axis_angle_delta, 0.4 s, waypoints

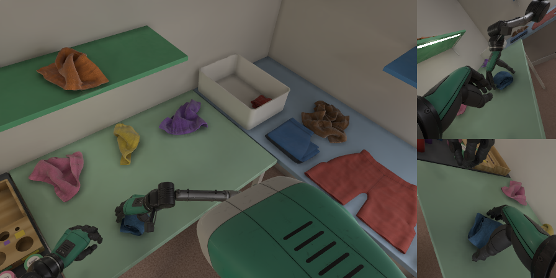R 514 46 23, 1 2 -100, 80 60 2, 96, tips 15 -13 123, 21 106 124, 4 106 125, -13 107 122, -28 105 102. L 486 190 104, 18 -48 -86, -33 79 -51, 5, tips 15 -37 124, 21 -57 125, 4 -57 126, -13 -57 122, -28 -60 109. Base. Camera 9 265 1015, 48 -50 -72, -65 -75 9

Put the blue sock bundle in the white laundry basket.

right position: 0.0 0.0 -0.3; rotation: -0.88 0.48 0.06 0.6; thumb: 0.0 0.0 0.0; index: 0.0 0.0 0.0; middle: 0.0 0.0 0.0; ring: 0.0 0.0 0.0; little: 0.0 0.0 0.0
left gripper: 0.5; thumb: 0.0 -0.1 0.0; index: 0.0 0.0 0.0; middle: 0.0 0.0 0.0; ring: 0.0 0.0 0.0; little: 0.0 0.0 0.0
base: 0.0 0.0 0.0
